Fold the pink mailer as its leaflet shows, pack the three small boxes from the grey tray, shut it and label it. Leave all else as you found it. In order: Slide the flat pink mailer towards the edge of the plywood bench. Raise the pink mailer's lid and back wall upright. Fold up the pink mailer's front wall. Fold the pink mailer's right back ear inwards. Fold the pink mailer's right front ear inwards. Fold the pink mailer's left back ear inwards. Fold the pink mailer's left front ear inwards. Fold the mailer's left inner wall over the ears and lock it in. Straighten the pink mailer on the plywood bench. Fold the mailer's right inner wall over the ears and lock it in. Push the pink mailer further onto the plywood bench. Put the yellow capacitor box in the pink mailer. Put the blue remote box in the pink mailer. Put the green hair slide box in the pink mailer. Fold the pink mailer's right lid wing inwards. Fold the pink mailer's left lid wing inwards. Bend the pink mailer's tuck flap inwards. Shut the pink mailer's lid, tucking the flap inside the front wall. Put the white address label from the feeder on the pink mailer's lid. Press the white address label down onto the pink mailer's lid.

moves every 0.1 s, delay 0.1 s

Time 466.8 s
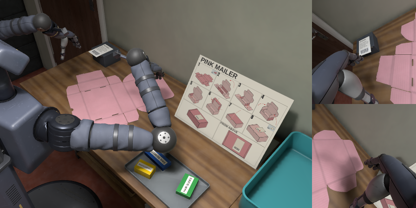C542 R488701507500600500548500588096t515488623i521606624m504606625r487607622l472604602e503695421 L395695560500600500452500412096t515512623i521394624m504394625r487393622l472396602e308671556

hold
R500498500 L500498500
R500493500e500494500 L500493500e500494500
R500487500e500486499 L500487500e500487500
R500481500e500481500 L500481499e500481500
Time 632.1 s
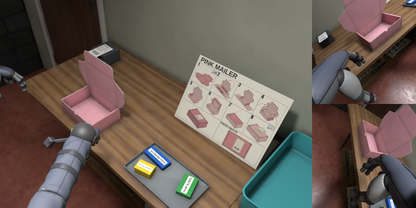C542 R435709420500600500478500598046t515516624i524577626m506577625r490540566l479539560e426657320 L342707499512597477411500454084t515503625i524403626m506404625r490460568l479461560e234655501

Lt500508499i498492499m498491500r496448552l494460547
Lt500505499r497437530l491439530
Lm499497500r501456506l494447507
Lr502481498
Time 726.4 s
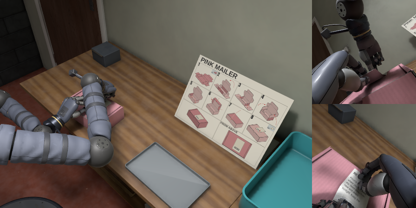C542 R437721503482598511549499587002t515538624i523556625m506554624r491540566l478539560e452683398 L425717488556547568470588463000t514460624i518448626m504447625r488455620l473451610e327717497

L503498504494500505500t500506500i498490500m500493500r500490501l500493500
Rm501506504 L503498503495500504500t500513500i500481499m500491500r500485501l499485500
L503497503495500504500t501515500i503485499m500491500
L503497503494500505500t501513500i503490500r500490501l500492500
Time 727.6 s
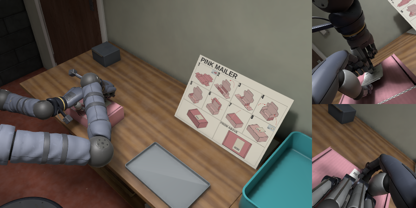C542 R437720503482598511549499587002t515538624i523556625m506554625r491540566l478539560e452683398 L427716491537581545449559438030t515479624i521434625m504433625r488433622l473431610e331716496

L498500497t501497500
Rm501510504 L497501495i500498501
L496501495t499498500i500499500e500500500
L495501495
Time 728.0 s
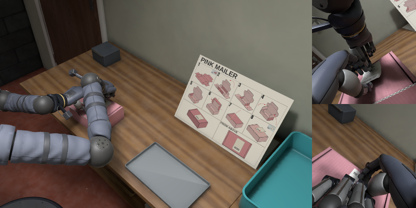C542 R437721503482598511549499587003t515538624i523556625m506555625r491540566l478539560e452683398 L426716489532587538445550433026t516475624i521433625m504433625r487433622l473431610e332716495

L495500496
Rm501510505 L494500496
L492499497
L486496502501500500500
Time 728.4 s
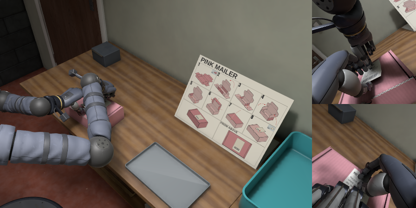C542 R437721503482598511549499587003t515537624i523556625m506555625r491540566l478539560e452683398 L423716487532586538445550433025t515473624i521433625m504433625r487433622l473431610e332717495

L481493508502500499500
L479491519500501501500e482497518
Rm500511505 L479489530496503504500e479493525
L479489538494504506500e476491528
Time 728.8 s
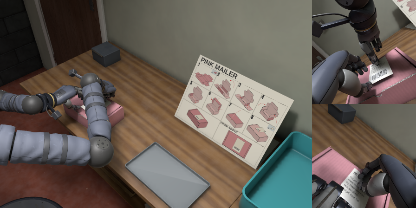C542 R437720503482598511549499587003t515538624i523556625m506555625r491540566l478539560e452683398 L415713491532586539445551434025t515473624i521433625m504433625r487433622l473431610e326717499

L480490542493504507500e474488529
L481491544492505507500e474485529
Rm501511505 L481491545492505508500
L481490544492505508500
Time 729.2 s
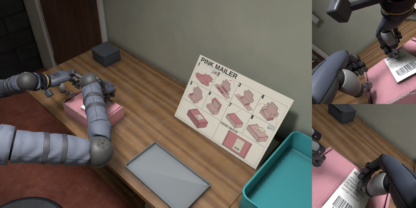C542 R436720503482598511549499587003t515538624i523556625m506556625r491540566l478539560e452683398 L407709505527592530437540433025t515473624i521433625m504433625r487433622l473431610e315712511

L481490544492505507500
L481491544493504507500
L482492541493504507500
L489495525495503505500
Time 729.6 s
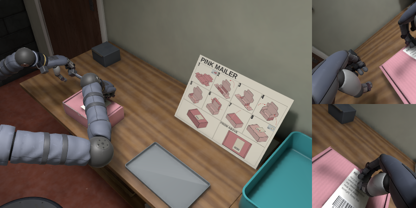C542 R437720503482598511549499587003t515538624i523556625m506556625r491540566l478539560e453683398 L398705524518597517428525435025t515473624i521433625m504433625r487433622l473431610e304704521

hold
hold
Rm501512505 L501501500
hold
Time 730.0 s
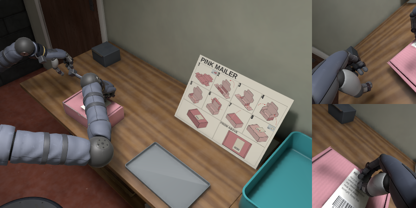C542 R437720503482598511549499587003t515538624i523556625m506556625r491540566l478539560e452683398 L394703532513599511425517436025t515473624i521433625m504433625r487433622l473431610e301701524

hold
L501502501
L502503502
R500507500
Rm501512506 L501501501
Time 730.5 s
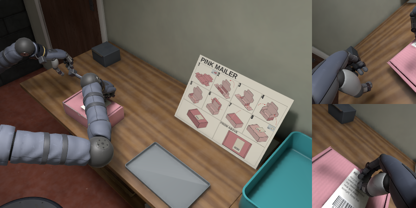C542 R437720503482598511549499587003t515538624i523556625m506556625r491540566l478539560e452683398 L394703532513598511425517436025t515473624i521433625m504433625r487433622l473431610e301701524

hold
hold
R498502500t500491500i500509500m501523504
R496497499t500484500i500516500m501531502e502495500
R494494497499500500500m501533500
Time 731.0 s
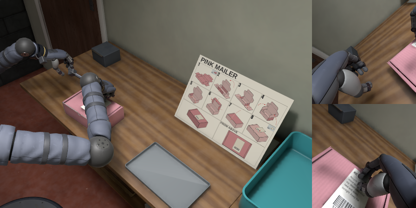C542 R436720503482598510549499587007t515536624i523557625m506558626r491540566l478539560e453682398 L394703532513598511425517436025t515473624i521433625m504433625r487433622l473431610e301701524

R493493494499500498500m500521498
R490494490498500497500m499495498
R488497487498500496500m499485499
R487499487498500496500m499484499
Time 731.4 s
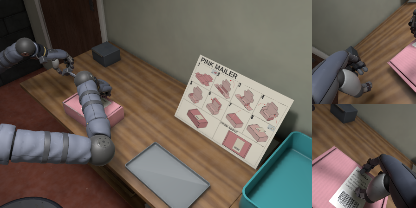C542 R432717499485599508549500587041t515522624i523572625m507585626r491540566l478539560e453681398 L394704533513599511425517436025t515473624i521433625m504433625r487433622l473431610e301701524

R488500487497500496500m500491499
R488501487497500495500
R489502489497500496500
R493505493498500498500
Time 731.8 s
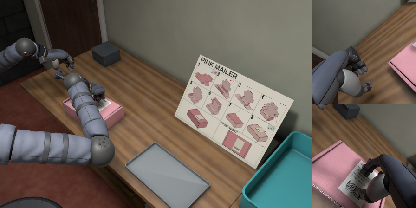C542 R427718494493600505549500587036t515521624i523572625m506572625r491540566l478539560e454681397 L394704533513599511425517436025t515473624i521433625m504433625r487433622l473431610e301701524

R497508497
R500508499
R501507500
R500506500
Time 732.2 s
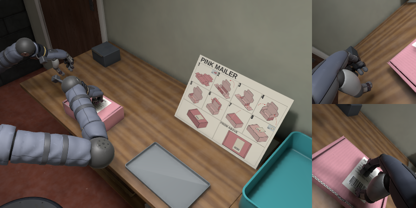C542 R426721492493600503549500587036t515521624i523572625m506572625r491540566l478539560e453682396 L394704533513599511425517436025t515473624i521433625m504433625r487433622l473431610e301701524

R499505500
hold
hold
hold
R499494499t500491500i500509500m500512501 L494498505t500508500i500492500m500491500r500491500l500491500
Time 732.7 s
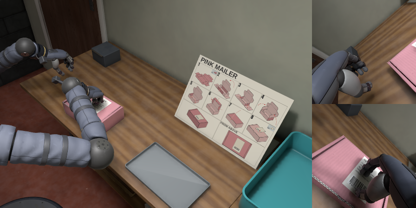C542 R427721492494600504549499587035t515521624i523572625m506571624r491540566l478539560e453683396 L394704533513598511425517436025t515473624i521433625m504433625r487433622l473431610e301701524

R501484497t500483500i500517500m500523501 L489495509t500517500i500483500m500483500r500487500l500483500
R511476486501499501500m500519500e510484483 L486494511m500484500r500487500
R521475472501498503500m500508500 L487494510r500490500l500491499
R528475463502497504500i500503500m500499500 L493496505
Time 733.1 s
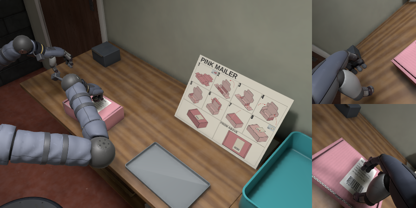C542 R428716490493600504549500587065t515508625i523586625m506590625r491540566l478539560e455679394 L390702536513599511425517436052t515487625i521419625m504419626r487421622l472416610e297700525

R530477461502497505500
R530478460502497505500 L500500500
R529478461502497504500
R530478461502497504500
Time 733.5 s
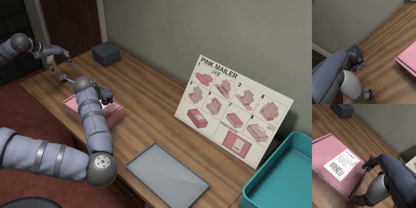C542 R441705473487599507545500589070t515504624i523589625m506590625r491540566l478539560e458672371 L389701537513599511425517436059t515490624i521416625m504416625r487416622l472413609e295699525

R528480463502497504500
R517487477501498503500
R506496493
hold
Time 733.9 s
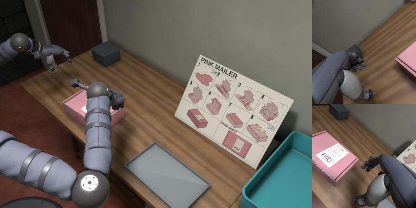C542 R451697459481598509541500591070t515504624i523589625m506590625r491540566l478539560e456664353 L388701537513598511425517436059t515490624i521416625m504416625r487416622l472413609e295699525

hold
hold
hold
L500499499
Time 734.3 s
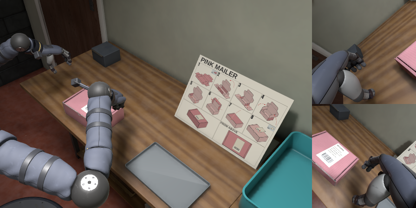C542 R451697459481598509541500591070t515504624i523589625m506590625r491540566l478539560e456664353 L388701537513599511425517436059t515490624i521416625m504416625r487416622l472413609e295699525

R500500499 L500499499
L500499499
hold
hold
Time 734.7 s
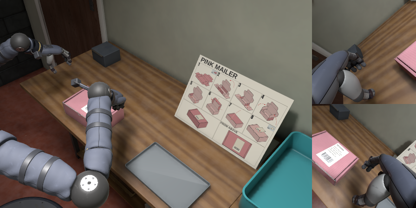C542 R451697459481598509541500591070t515504624i523589625m506590625r491540566l478539560e456664353 L388701537513599511425517436059t515490624i521416625m504416625r487416622l472413609e295699525

hold
hold
hold
hold
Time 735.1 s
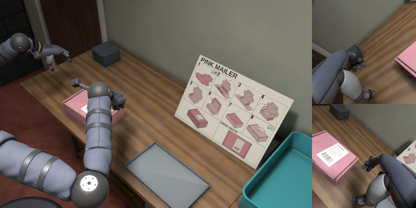C542 R451697459481598509541500591070t515504624i523589625m506590625r491540566l478539560e456664353 L388701537513599511425517436059t515490624i521416625m504416625r487416622l472413609e295699525

hold
hold
hold
hold
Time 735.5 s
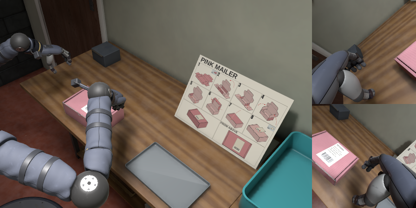C542 R451697459481598509541500591070t515504624i523589625m506590625r491540566l478539560e456664353 L388701537513599511425517436059t515490624i521416625m504416625r487416622l472413609e295699525

done
